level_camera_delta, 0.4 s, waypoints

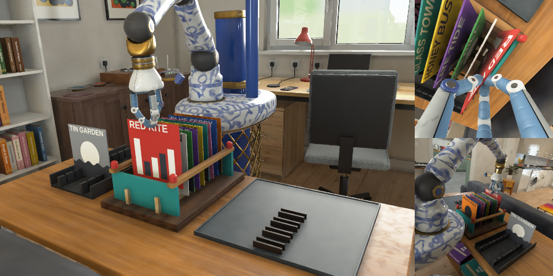R -163 246 952, 3 100 5, -53 6 -84, 0, tips 0 -10 146, 6 4 145, -6 4 146. Base. Camera 502, -1 30 95, 100 4 0

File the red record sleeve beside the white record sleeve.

R500508500500500500499t500510495i489493493m511493492 B500500500
